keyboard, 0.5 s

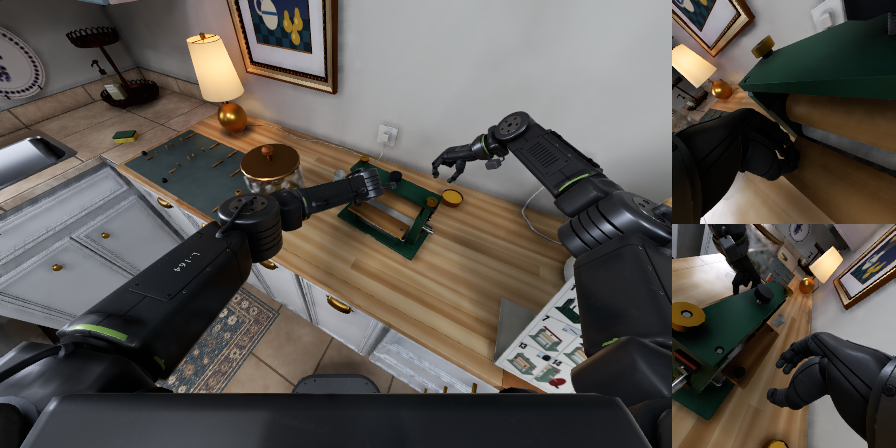R 324 447 528, -2 100 2, -79 -3 62, 28, tips 12 19 105, 20 60 106, 6 60 106, -9 34 56, -18 33 50. L 66 545 518, 9 99 8, 37 4 -93, 10, tips 12 -27 105, 20 -51 106, 5 -48 105, -9 -36 47, -18 -35 43. Base. Head 0 52. Camera 660, 0 79 61, 100 0 0

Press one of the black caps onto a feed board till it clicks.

L> x10
